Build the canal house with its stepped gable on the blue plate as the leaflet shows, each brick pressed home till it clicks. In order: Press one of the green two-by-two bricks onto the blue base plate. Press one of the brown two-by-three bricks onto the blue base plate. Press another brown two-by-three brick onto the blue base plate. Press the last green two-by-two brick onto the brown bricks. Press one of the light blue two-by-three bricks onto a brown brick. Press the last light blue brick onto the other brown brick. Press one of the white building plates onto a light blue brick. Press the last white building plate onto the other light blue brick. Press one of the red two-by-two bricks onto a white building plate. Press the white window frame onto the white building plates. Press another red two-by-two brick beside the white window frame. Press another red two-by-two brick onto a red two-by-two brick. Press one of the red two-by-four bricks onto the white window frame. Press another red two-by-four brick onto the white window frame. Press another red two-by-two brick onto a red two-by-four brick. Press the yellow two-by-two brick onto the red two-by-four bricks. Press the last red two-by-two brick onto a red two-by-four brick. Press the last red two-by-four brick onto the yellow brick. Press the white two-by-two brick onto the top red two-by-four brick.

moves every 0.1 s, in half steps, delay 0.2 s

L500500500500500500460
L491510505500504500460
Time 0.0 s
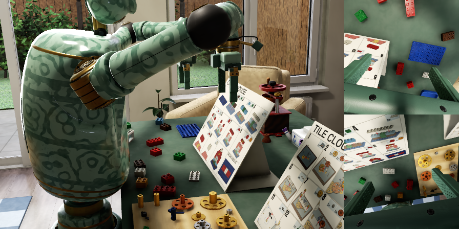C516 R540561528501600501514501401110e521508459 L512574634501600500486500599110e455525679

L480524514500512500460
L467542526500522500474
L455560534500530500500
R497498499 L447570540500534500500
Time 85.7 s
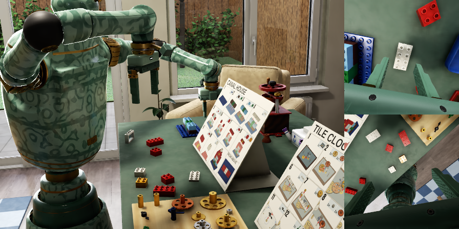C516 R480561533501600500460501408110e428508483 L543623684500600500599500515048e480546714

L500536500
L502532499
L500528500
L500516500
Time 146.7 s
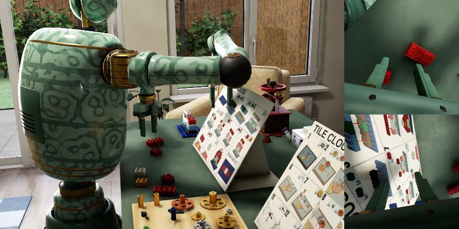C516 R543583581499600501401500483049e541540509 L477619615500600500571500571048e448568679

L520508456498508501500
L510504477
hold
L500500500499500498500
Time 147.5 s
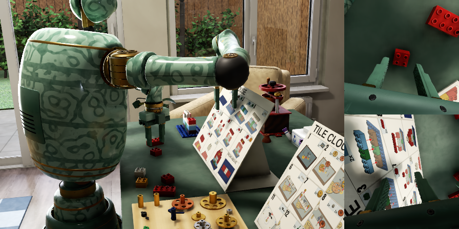C516 R545583577500600500401500483049e540540506 L482622602500600500576500565048e454570669

R500500500 L499500503
hold
hold
hold
L499516498
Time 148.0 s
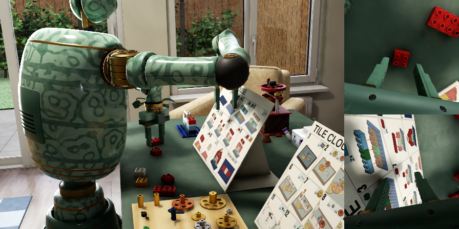C516 R545583577500600500401500483049e540540506 L482622602500600500576500565048e454570669

L499534496
L499540496
L497536499
L497524499
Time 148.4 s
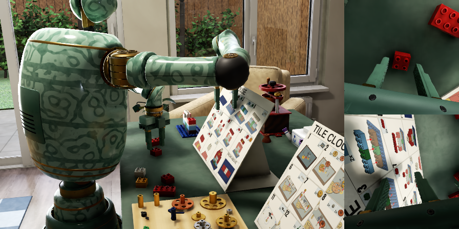C516 R545583577500600500401500483049e540540506 L482628602500600500576500565048e452575668

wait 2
L500498500500500500460
L500498500500500500460
L498500501500500500460
hold
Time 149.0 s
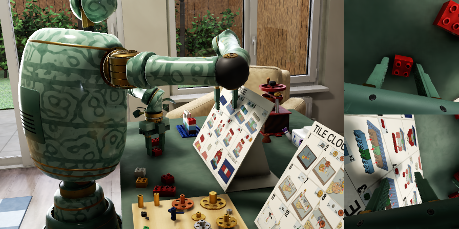C516 R545583577500600500401500483049e540540506 L482631602500600500576500565048e451577667

hold
L499498498
L499498498500500500490
L500498500500500500490
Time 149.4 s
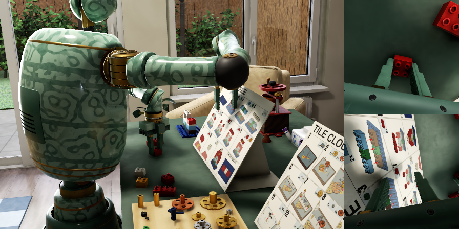C516 R545583577500600500401500483049e540540506 L482631602500600500576500565030e451577667

L500496500500500500490
L501480502
L502458506500504500500
L509440522500510500500e506464521
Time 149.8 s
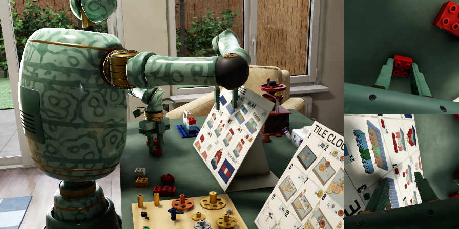C516 R545583577500600500401500483049e540540506 L482629602500600500576500565030e452575668

L516434541500512500500
L525438561500514500500
L531446574501516502500
L534454583501516502500e476474543
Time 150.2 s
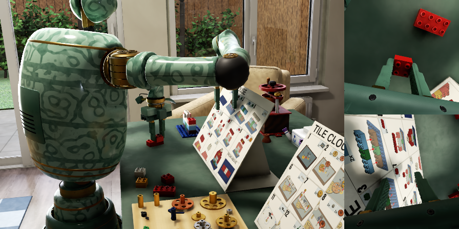C516 R545583577500600500401500483049e540540506 L486616610500600499581500558030e452566675

L536462587500518500500e473484540
L534470590502518499500e473488536
L535474592502516499500e475492531
L537480591500516500500
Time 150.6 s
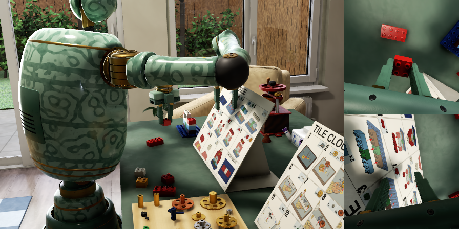C516 R545583577500600500401500483049e540540506 L494607629500600499589500546030e446562684

L535486592500516500500
L535488592502516499500
L538492595502516499500
L538498593502516499500e494512500
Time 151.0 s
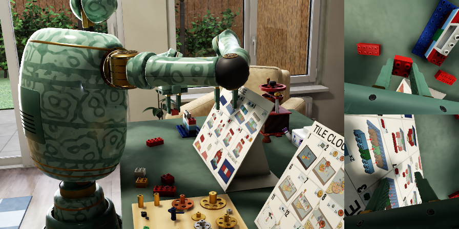C516 R545583577500600500401500483049e540540506 L502603650499600499594501535030e442561689

L538500593502516499500
L536502589502516499500
L534506583502516499500
L525510565504512499500
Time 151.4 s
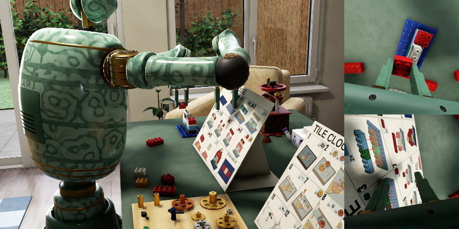C516 R545583577500600500401500483049e540540506 L511603670499600499597501523030e442562688

L517512545503508497500
L510508522501504497500
hold
hold
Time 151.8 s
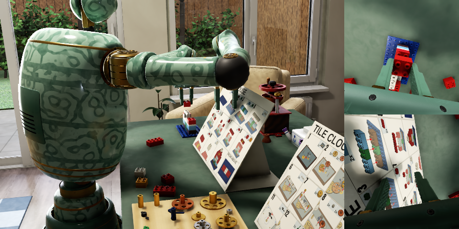C516 R545583577500600500401500483049e540540506 L515605681500600499599500517030e444563686

hold
hold
hold
L497510497
L495522493
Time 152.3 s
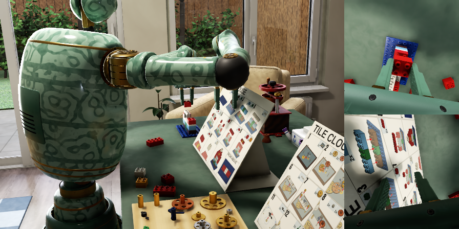C516 R545583577500600500401500483049e540540506 L515605681500600500599500517030e444563686

L496526495
L499524496
L500516496
L500508496
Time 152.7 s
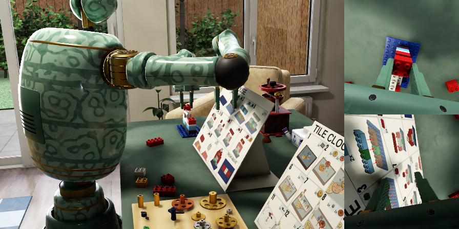C516 R545583577500600500401500483049e540540506 L515611680500600500599500517030e443566685

L499504498
hold
L499500498
hold
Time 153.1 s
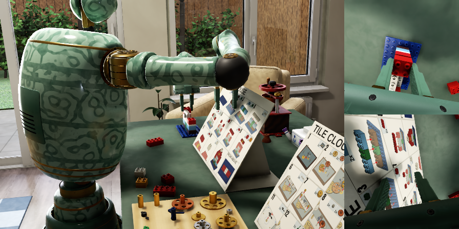C516 R545583577500600500401500483049e540540506 L515612679500600500599500517030e443567685

hold
hold
L498500501
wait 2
L497498499
hold
L499500498
L500504500
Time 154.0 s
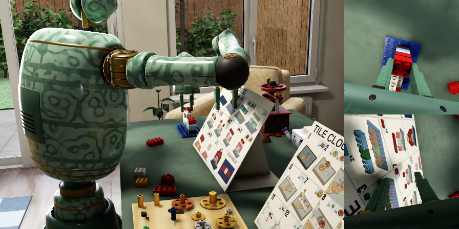C516 R545583577500600500401500483049e540540506 L515612679500600500599500517030e443567685

L500510500
L500516500
L500520500
L500518500
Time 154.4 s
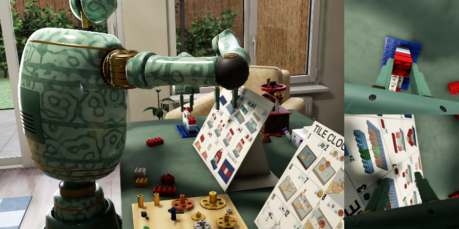C516 R545583576500600500401500483049e540540506 L515613679500600500599500517030e443568685

L500514500
L500504500
L500492500
L500490500
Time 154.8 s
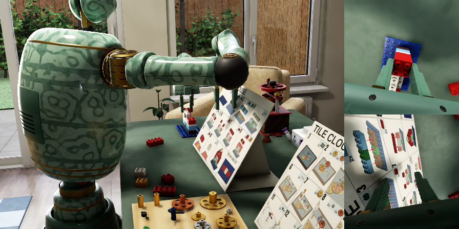C516 R545583576500600500401500483049e540540506 L515613679500600500599500517030e443568685

hold
L497496499
hold
hold
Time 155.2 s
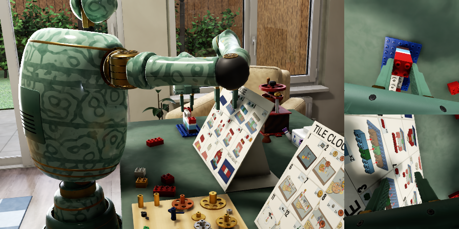C516 R545583577500600500401500483049e540540506 L515612679500600500599500517030e443567685

hold
L500502500
L500506500498500501518
hold
hold
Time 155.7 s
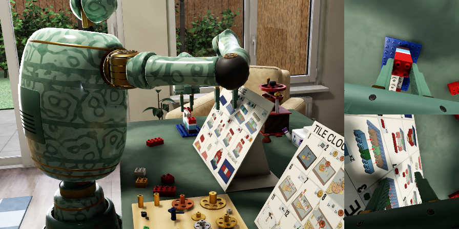C516 R545583577500600500401500483049e540540506 L515613679500600500599500517042e443568685

hold
R499500498 L498496501
R498500490500508500500 L498476501
R499500481500516500500 L496458500
R499502470502524499500 L480458503
